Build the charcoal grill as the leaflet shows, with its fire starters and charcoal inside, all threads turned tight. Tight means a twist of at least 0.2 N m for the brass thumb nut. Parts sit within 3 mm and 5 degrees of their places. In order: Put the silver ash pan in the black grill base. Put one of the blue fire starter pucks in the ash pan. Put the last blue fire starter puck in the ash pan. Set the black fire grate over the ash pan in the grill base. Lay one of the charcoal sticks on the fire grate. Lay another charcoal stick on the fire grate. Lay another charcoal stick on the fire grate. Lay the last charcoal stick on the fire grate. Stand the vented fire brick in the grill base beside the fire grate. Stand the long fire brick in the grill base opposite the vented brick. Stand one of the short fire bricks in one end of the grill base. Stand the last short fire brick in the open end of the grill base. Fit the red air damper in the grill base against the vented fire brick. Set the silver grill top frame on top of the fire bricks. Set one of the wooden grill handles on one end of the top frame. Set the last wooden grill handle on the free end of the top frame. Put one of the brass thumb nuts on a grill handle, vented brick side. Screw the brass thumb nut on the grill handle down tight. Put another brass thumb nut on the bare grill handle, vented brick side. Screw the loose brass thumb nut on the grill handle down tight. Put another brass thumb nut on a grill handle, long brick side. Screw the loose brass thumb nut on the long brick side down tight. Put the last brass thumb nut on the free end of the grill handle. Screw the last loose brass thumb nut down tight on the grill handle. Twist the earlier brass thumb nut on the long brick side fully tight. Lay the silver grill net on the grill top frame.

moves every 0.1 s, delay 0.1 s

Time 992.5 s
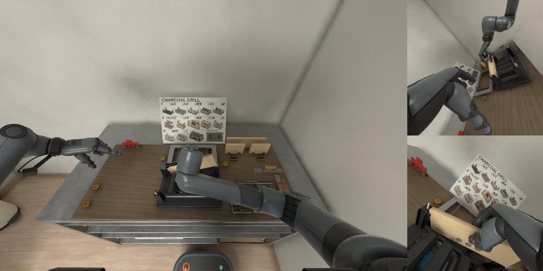C545 R480635340498600507492493599008t517535623i525559624m506559623r486542557e567609282 L397616328528595514415531458071t517513622i529395624m506456575r487460566e377583229 E500545

R501501500
hold
R500501500
hold
hold
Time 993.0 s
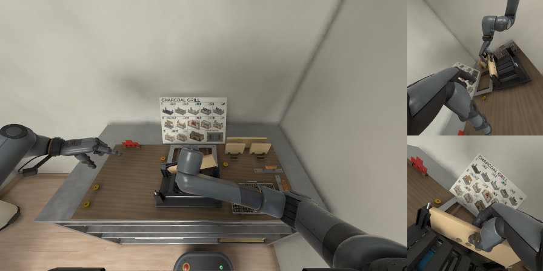C545 R480635340498600507492493599008t517535623i525559624m506559623r486542557e567609282 L397616328528595514415531458071t517513622i529395624m506456575r487460566e377583229 E500545

hold
hold
hold
hold
hold
hold
hold
hold
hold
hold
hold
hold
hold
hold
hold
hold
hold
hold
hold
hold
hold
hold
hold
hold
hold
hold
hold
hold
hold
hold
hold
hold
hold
Rt504533485m500485493
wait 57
R500498500
R500496500
R500494500500500502500
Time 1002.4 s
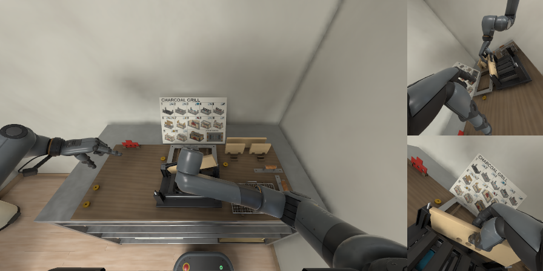C545 R480634339498600507492493599008t517535623i525560624m506559623r486542557e567609282 L397616328528595514415531458071t517513622i529395624m506456575r487460566e378583229 E500545

R501493500500500504500
R502493500500500506500m500484491
R503492499500501507500
R503491499500501507500
R503489500500500508500
